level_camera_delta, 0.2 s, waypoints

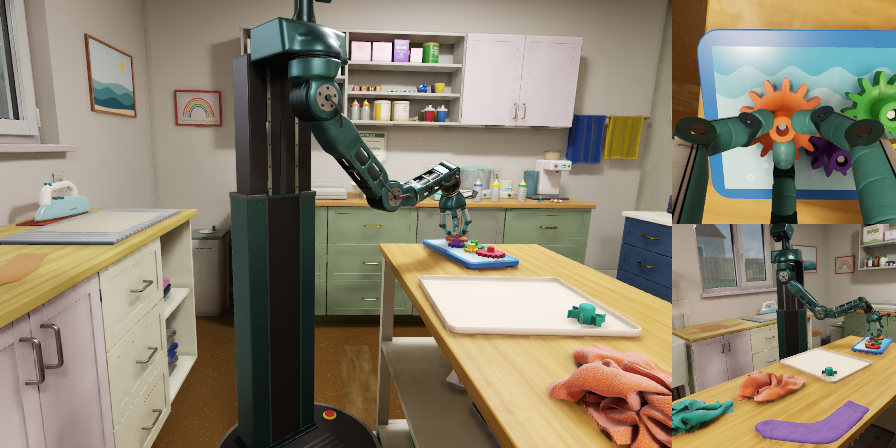R 432 289 1389, 24 97 7, -24 13 -96, 14, tips 0 -17 151, 13 8 151, -12 7 150. Base. Camera 351, 0 19 98, 100 -2 0

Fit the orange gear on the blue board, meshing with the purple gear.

R500509500500500499486t500520489i478484484m520486485 B500500500
